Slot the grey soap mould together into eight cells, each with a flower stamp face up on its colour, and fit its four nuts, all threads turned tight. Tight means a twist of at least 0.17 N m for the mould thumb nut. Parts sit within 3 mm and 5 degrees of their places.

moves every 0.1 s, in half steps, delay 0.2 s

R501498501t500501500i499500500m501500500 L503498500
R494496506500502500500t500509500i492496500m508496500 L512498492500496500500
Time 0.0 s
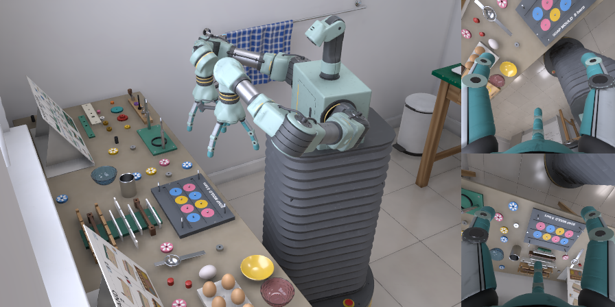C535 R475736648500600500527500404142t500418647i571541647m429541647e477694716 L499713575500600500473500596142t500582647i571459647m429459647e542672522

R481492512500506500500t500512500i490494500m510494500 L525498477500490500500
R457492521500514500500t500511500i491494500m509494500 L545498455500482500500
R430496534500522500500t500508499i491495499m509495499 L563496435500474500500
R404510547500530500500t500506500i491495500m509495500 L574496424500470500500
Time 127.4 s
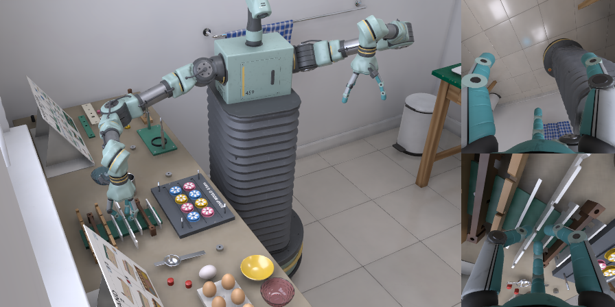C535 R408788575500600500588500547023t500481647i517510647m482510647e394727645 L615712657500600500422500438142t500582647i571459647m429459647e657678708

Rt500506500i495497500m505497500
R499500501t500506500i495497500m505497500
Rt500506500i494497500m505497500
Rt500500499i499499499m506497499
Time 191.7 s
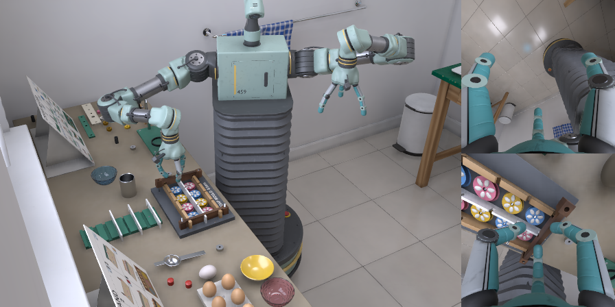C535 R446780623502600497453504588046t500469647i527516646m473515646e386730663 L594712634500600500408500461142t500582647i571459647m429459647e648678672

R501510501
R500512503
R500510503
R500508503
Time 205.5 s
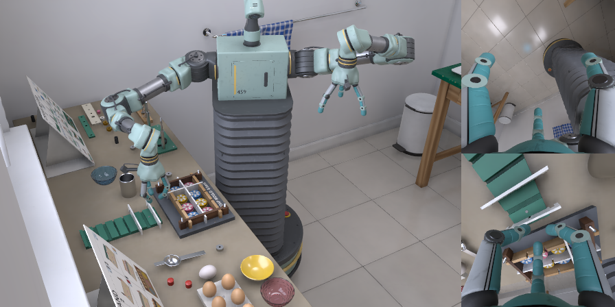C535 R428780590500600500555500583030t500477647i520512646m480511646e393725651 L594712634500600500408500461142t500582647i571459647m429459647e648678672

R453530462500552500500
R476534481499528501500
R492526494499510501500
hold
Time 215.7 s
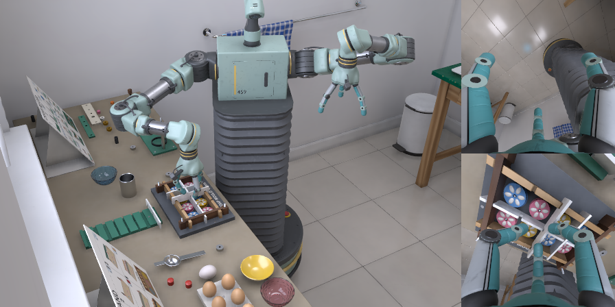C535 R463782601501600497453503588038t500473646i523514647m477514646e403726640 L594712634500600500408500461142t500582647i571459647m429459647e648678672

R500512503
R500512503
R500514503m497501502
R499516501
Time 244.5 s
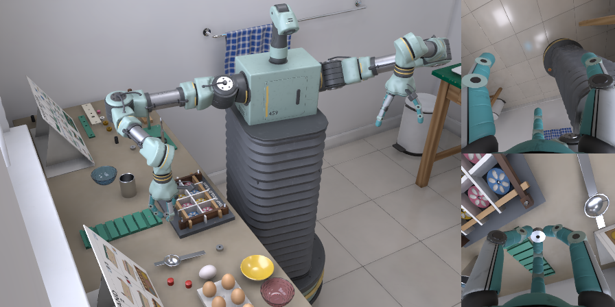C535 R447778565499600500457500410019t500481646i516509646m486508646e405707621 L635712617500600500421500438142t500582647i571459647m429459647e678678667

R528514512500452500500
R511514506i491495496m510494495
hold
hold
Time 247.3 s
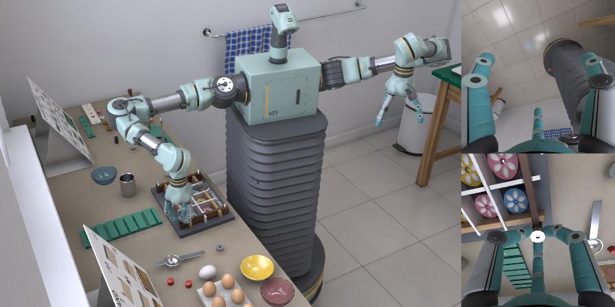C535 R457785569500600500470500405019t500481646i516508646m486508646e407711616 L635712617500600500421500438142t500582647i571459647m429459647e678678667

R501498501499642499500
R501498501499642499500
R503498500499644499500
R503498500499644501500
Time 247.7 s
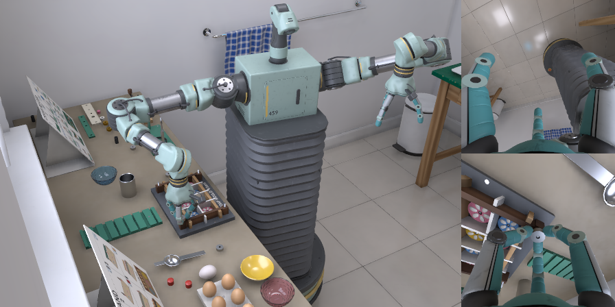C535 R457785570499600500407500462019t500482646i516509646m486508647e407711616 L635712617500600500421500438142t500582647i571459647m429459647e678678667

R501498499499642501500
R500498500499642501500m511492493
R500498500499642499500
R500498500499644499500
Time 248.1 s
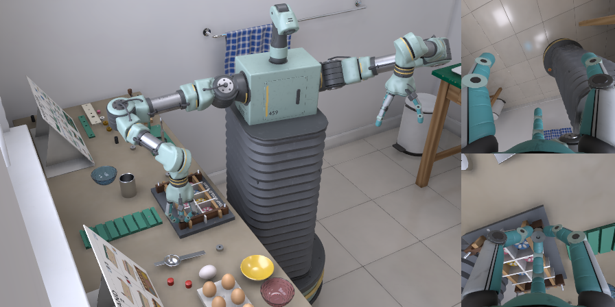C535 R457785570499600500412499547019t500482646i516509646m486509647e407711616 L635712617500600500421500438142t500582647i571459647m429459647e678678667

R499498499497644500500
R499498499499644501500
R500498500499642501500
R499498501500642500500
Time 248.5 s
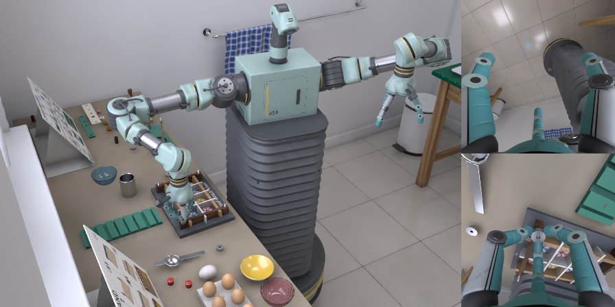C535 R457785570500600500480500598019t500482646i516509646m486508646e407711616 L635712617500600500421500438142t500582647i571459647m429459647e678678667

R499498501500642500500
R499498501500644500500
R499498501500644500500
R499498501500642500500
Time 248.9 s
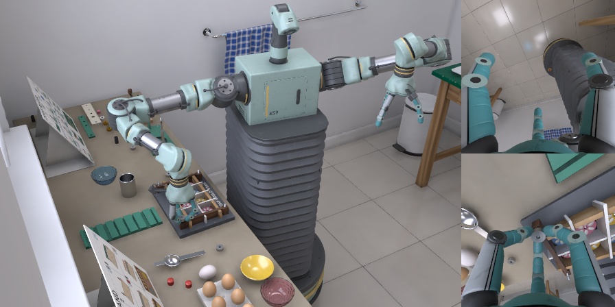C535 R457785570500600500562500579019t500482646i516509646m486508646e407711616 L635712617500600500421500438142t500582647i571459647m429459647e678678667

R499498501500642500500
R500498503500642500500
R500498503499644501500
R500498503499636501500
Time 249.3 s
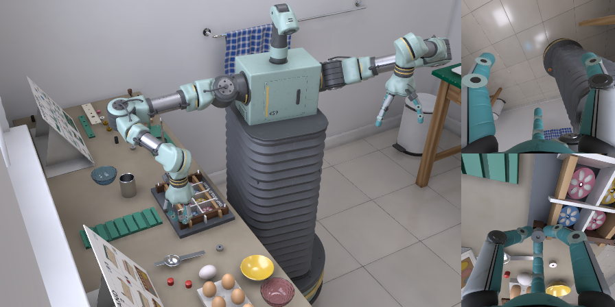C535 R457785569500600500600500503019t500482646i516509646m486508646e407712616 L635712617500600500421500438142t500582647i571459647m429459647e678678667

R500498503500594500500
R500498503500546500500
R500498503500512500500
hold
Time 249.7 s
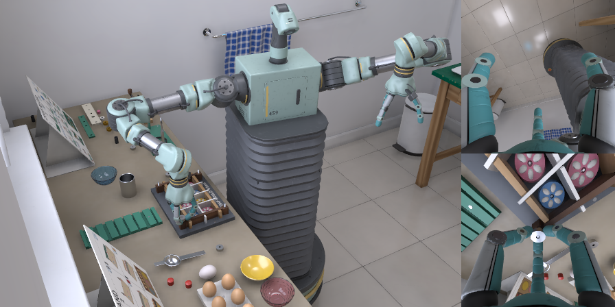C535 R457785569499600500571500430019t500482646i516509646m486508646e407712616 L635712617500600500421500438142t500582647i571459647m429459647e678678667

hold
R500498503500484500500t500507497i492496496m508495496
R500498503500464500500t500502499i497499499m503498499
R500498503500426500500t500499500i501500500m499500500
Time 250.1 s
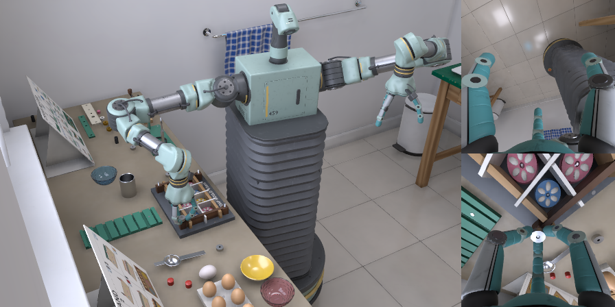C535 R457785569499600500568501426019t500482646i516509646m486508646e407712616 L635712617500600500421500438142t500582647i571459647m429459647e678678667

R500498503500392500500t500498500i502500500m499501500
R500500503500370500500t500497500i503500500m498502500
R501498501500362500500
R501498501500362500500t500499500m500501499
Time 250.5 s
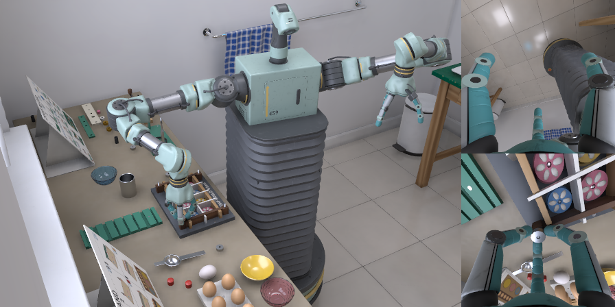C535 R457786570500600500594500466023t500480646i517511646m483508647e407712616 L635712617500600500421500438142t500582647i571459647m429459647e678678667

R501496501500360500500m499501500
R500498503500360500500i501501500m498501500
R500498503500360500500t500499500m497502500
R500498503500362500500
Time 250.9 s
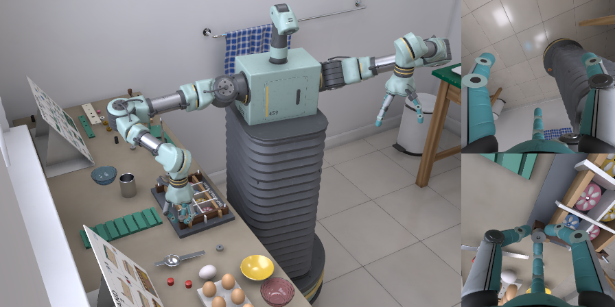C535 R457786569500600500588500548026t500478646i519510646m483510646e407712616 L635712617500600500421500438142t500582647i571459647m429459647e678678667

R501498501500362500500
R501498501500360500500t500499501
R499498501500360500500
R499496501500360500500
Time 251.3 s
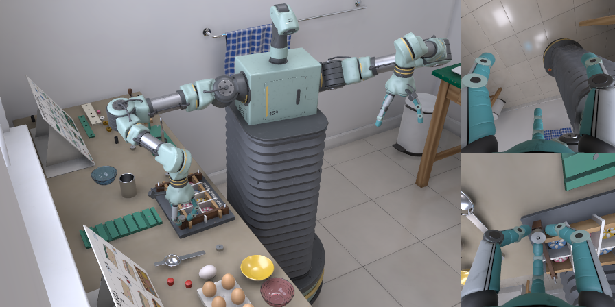C535 R457786570500600500521500598029t500478646i520511646m480512646e407712616 L635712617500600500421500438142t500582647i571459647m429459647e678678667

R500496503500362500500
R501496501500362500500
R500498503500362500500
R500498503500360500500
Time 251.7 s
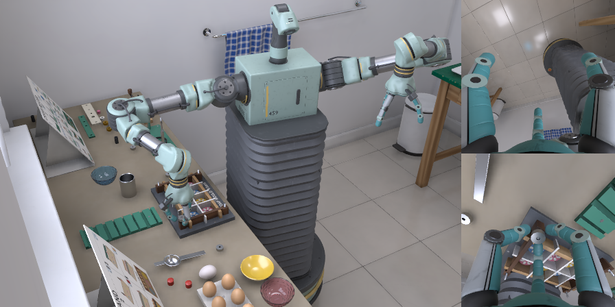C535 R457786570500600500440500580030t500477647i520511646m480512646e407712616 L635712617500600500421500438142t500582647i571459647m429459647e678678667

R500498503500360500500
R500498503500360500500
R500498503500362500500
R500498503500362500500
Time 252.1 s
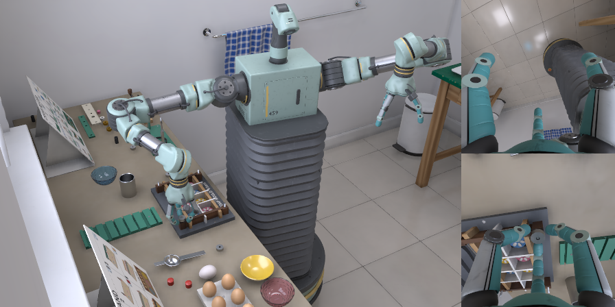C535 R457786570500600500400500508030t500477647i520511646m480512646e407712616 L635712617500600500421500438142t500582647i571459647m429459647e678678667

R501498501500360500500
R501498501500360500500
R501498501500360500500
R500498503500362500500
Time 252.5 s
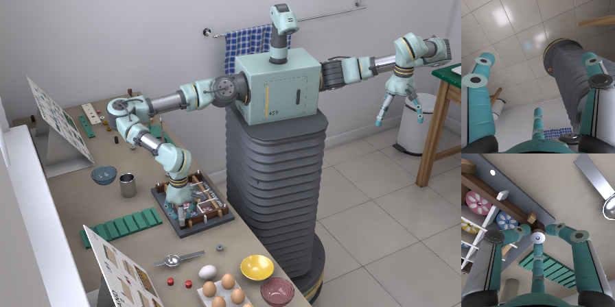C535 R457786570500600500429500430030t500477647i520511646m480512646e407712616 L635712617500600500421500438142t500582647i571459647m429459647e678678667

R500498503500368500500
R500498503500408500500
R499496501500454500500
hold
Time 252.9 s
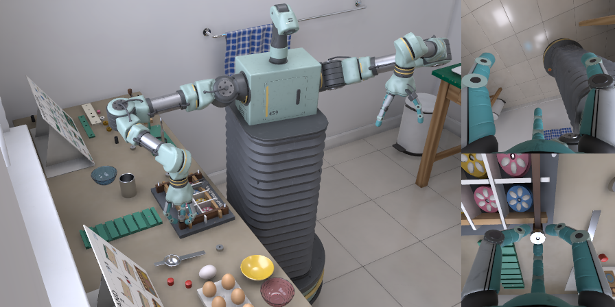C535 R457786570500600500504500400030t500477647i520511646m480512646e407712616 L635712617500600500421500438142t500582647i571459647m429459647e678678667

hold
R501498501
Rt500505500i497498501m503498501
R501498501500502500500
R500496503500508500500t500505500i496498500m504498500
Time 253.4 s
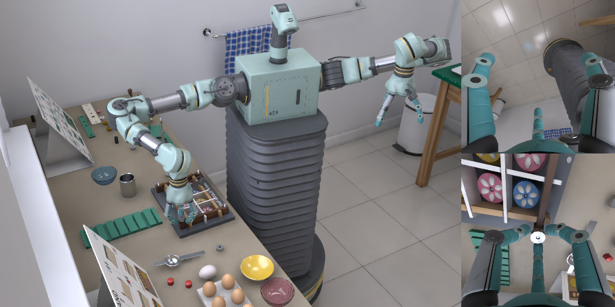C535 R457786569500600500515500401030t500477647i520511646m480512646e407711616 L635712617500600500421500438142t500582647i571459647m429459647e678678667

R500496503500518500500t500500499i495497500m505497500
R500498503500534500500i495497500m505497500
R501498501500568500500t500502499i498499499m501499499
R500498503500604500500t500507498i494497496m505497497
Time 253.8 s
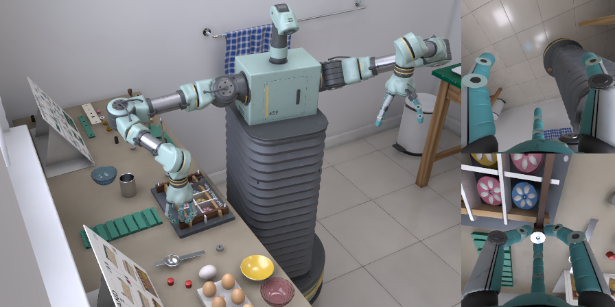C535 R457786570500600500508500400023t500480647i517509648m484510647e407712616 L635712617500600500421500438142t500582647i571459647m429459647e678678667

R500498503500630500500t500510497i490495494m509494494
R500496503499638501500t500508497i491496495m508494495
R500496503499640501500t500508497i490495495m509492495
R501496501499638501500t500509496i489495494m510492494
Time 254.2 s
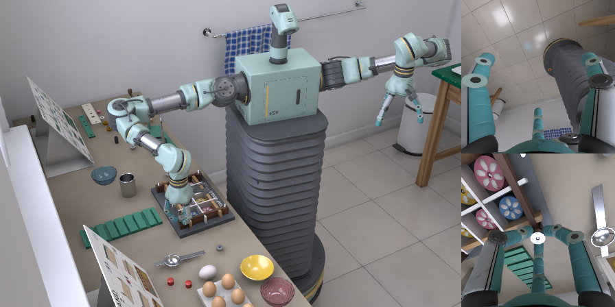C535 R457786570500600500448500414020t500482646i516508646m485510646e407712616 L635712617500600500421500438142t500582647i571459647m429459647e678678667

R501496501500640500500t500510496i487494494m511491494
R501496501500640500500
R500496503499640499500i488494494
R500496503497638500500m511491493
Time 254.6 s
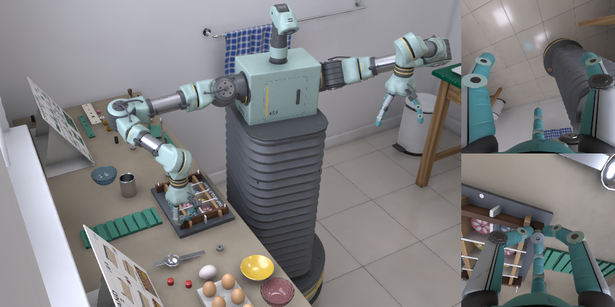C535 R457786570499600500401500483019t500482646i515508646m485510646e407712616 L635712617500600500421500438142t500582647i571459647m429459647e678678667

R500496503499638501500
R501496501500640500500
R501496501500640500500
R501496501500640500500
